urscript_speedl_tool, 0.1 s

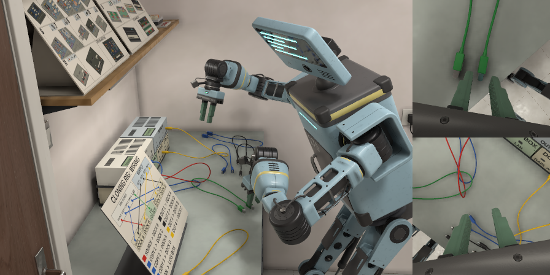R -33 666 1862, -24 94 -23, -68 0 74, 33. L 128 862 1522, -17 94 29, 87 0 50, 26. Base. Camera 900, -2 37 93, 100 5 0

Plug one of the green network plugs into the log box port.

speedl(in_tool([0.000, 0.000, 0.000, 0.00, 0.00, 0.00]), a=5) # right
rq_move(179) # right
speedl(in_tool([0.003, 0.004, 0.062, 0.00, 0.00, 0.00]), a=5) # left
rq_move(195) # left
set_base([0.000, 0.000, 0.00])
